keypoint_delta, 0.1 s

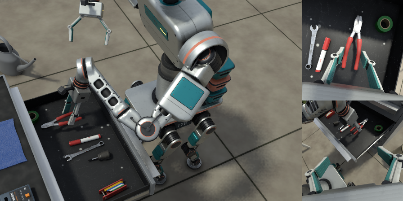R -191 1143 1326, -5 73 -68, -100 1 8, 144. L -256 1330 1065, -31 93 -17, -47 1 88, 54. Camera 1398, 6 75 66, 100 -7 0

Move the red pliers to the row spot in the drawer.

R500500500501500500501500500 L487531514502499493492501510
